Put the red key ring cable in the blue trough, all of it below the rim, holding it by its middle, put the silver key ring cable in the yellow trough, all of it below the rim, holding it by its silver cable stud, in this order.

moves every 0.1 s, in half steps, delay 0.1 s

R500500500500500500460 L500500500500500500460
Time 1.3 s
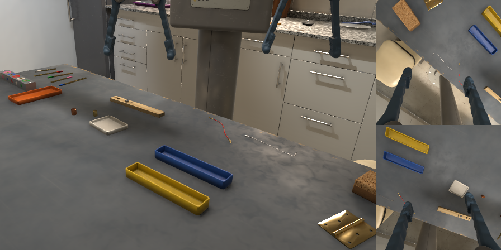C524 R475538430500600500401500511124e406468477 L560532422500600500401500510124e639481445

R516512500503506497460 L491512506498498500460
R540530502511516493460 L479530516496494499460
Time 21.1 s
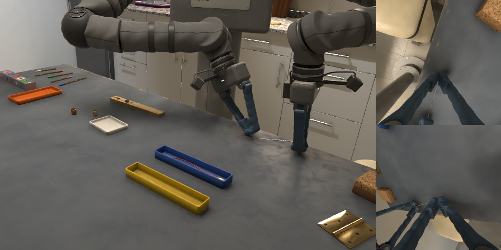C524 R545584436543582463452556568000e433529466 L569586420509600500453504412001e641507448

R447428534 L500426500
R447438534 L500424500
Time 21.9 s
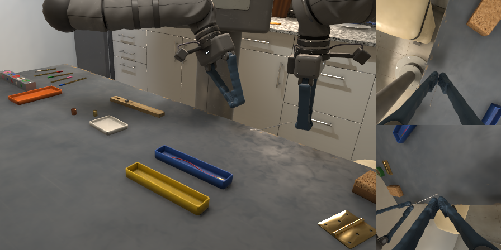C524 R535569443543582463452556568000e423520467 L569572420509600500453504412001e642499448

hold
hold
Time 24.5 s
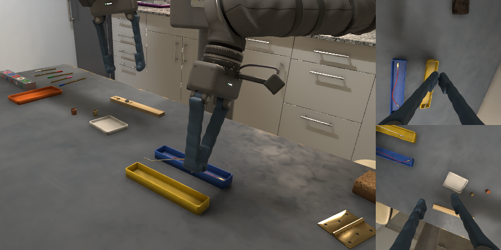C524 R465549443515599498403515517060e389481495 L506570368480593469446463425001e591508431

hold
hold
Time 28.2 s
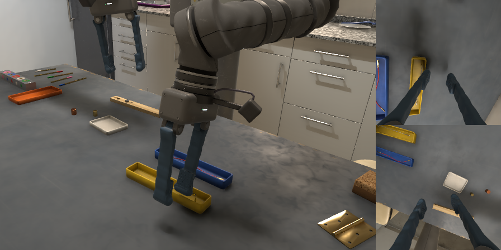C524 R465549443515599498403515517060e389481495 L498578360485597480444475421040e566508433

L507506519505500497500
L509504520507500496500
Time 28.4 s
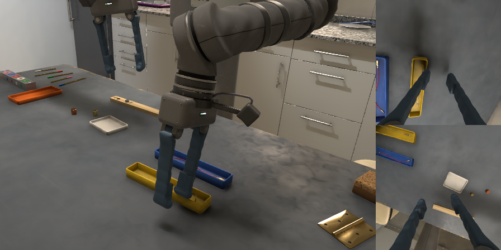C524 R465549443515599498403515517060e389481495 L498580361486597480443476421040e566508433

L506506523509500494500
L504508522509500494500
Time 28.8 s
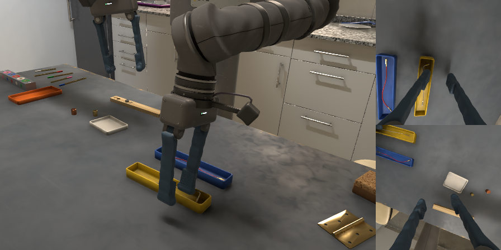C524 R465549443515599497403515517060e389481495 L499581365489598485443481420040e566508433

L500518508503500497500
L500518506
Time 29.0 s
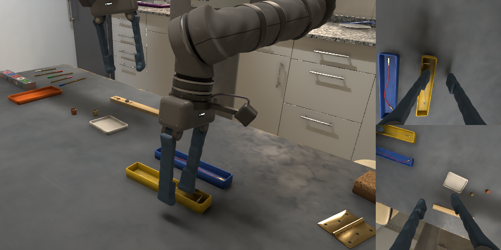C524 R465549443515599498403515517060e389481495 L499582366490599487443483420040e564508433

L499512502
hold
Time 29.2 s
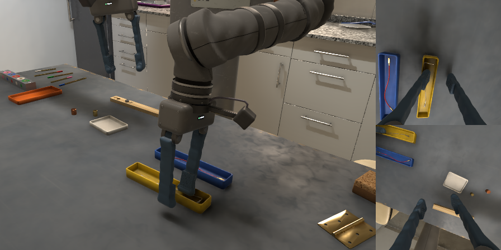C524 R465549443515599498403515517060e389481495 L499583367491599487442484420040e564509434

hold
hold
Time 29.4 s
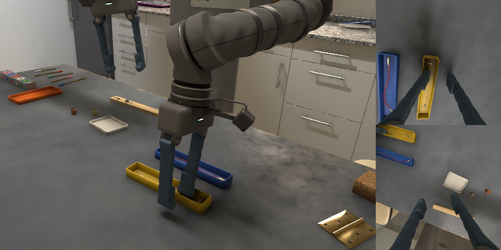C524 R465549443515599497403515517060e389481495 L499584367491599488442484420040e564509434

L500484498
L499466496
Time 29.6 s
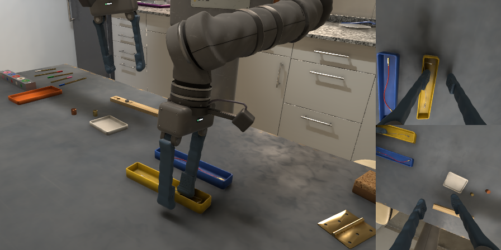C524 R465549443515599497403515517060e389481495 L499584367491599487442484420040e564509434

L499448496
L504440499500500500530
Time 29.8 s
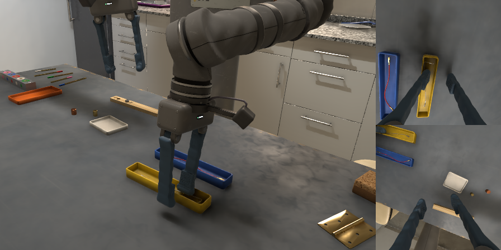C524 R465549443515599497403515517060e389481495 L499582367491599487442484420040e564508434

L517426504
L531410509
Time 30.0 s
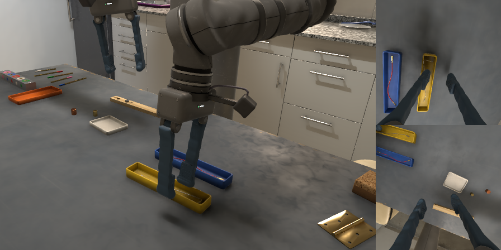C524 R465549443515599497403515517060e389481495 L499577367491599487442484420040e565505433

L544398511e567452481
L547394513
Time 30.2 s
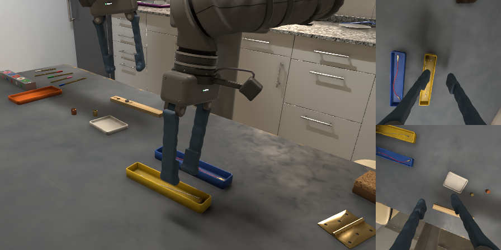C524 R465549443515599497403515517060e389481495 L501570367491599487443484420044e570501431

L544400511
L540414510
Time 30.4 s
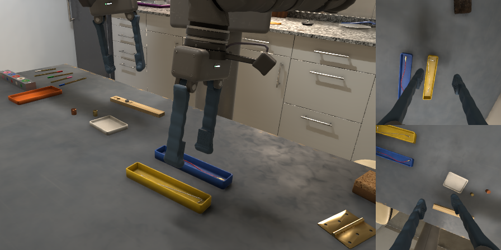C524 R465549443515599497403515517060e389481495 L505561368491599487442484420070e576497430

L527444508
L514472505
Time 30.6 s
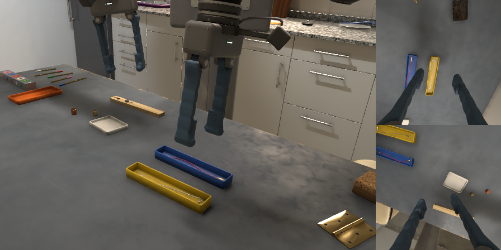C524 R465549443515599497403515517060e389481495 L509553369490599487443483420070e581493429

hold
hold
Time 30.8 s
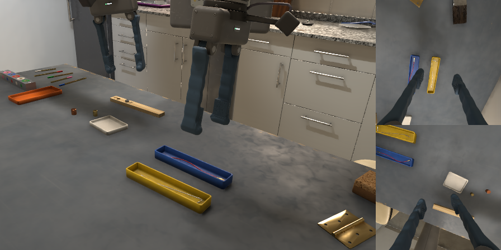C524 R465549443515599497403515517060e389481495 L510549370490599487442484420070e583491429

hold
hold
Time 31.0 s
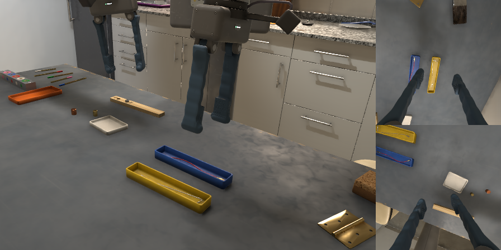C524 R465549443515599497403515517060e389481495 L510549370491599487442484420070e583491429

hold
hold
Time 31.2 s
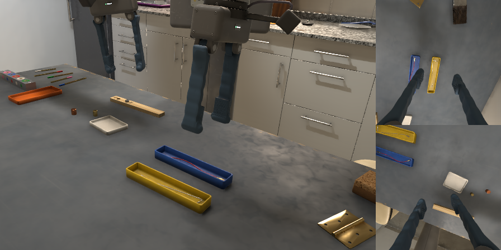C524 R465549443515599497403515517060e389481495 L510549370491599487442484420070e582491429

hold
hold
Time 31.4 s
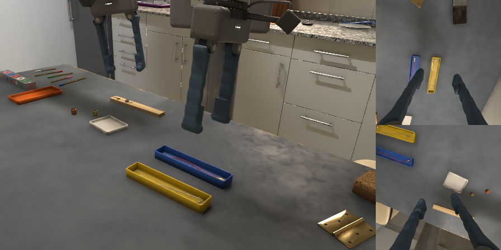C524 R465549443515599497403515517060e389481495 L510549370491599487442484420070e582491429

hold
hold
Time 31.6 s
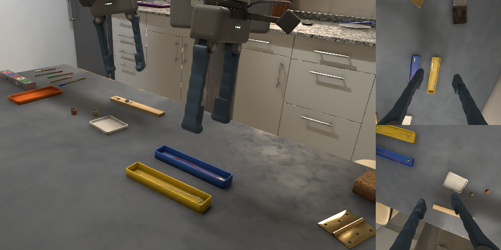C524 R465549443515599497403515517060e389481495 L510549370491599487442484420070e582491429

done
